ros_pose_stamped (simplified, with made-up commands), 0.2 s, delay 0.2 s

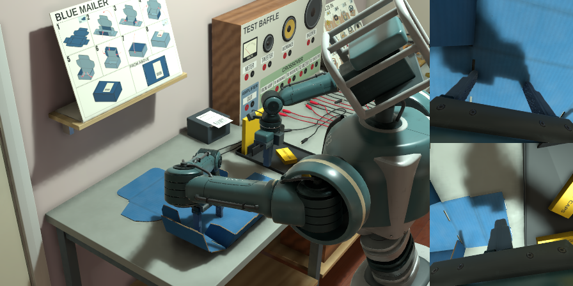R 481 -267 866, -1 7 -100, 3 -100 -7, 0. L 479 40 815, 0 0 -100, 0 -100 0, 90. Base. Camera -376 1104 1858, 53 -68 -50, -79 -61 -1
right_pose: {position: {x: 0.4810, y: -0.2674, z: 0.8655}, orientation: {x: -0.999, y: -0.017, z: 0.005, w: 0.034}}
right_gripper: {position: 0.0000}
left_pose: {position: {x: 0.4789, y: 0.0401, z: 0.8147}, orientation: {x: -1.000, y: -0.001, z: -0.001, w: 0.000}}
left_gripper: {position: 0.0895}
base: {forward: 0.0000, left: 0.0000, turn_left: 0.000}

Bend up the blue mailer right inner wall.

right_pose: {position: {x: 0.4642, y: -0.2958, z: 0.8212}, orientation: {x: -1.000, y: -0.017, z: 0.006, w: 0.017}}
right_gripper: {position: 0.0004}
left_pose: {position: {x: 0.4792, y: 0.0411, z: 0.7969}, orientation: {x: -1.000, y: -0.002, z: 0.001, w: 0.004}}
left_gripper: {position: 0.0903}
base: {forward: 0.0000, left: -0.0001, turn_left: 0.000}
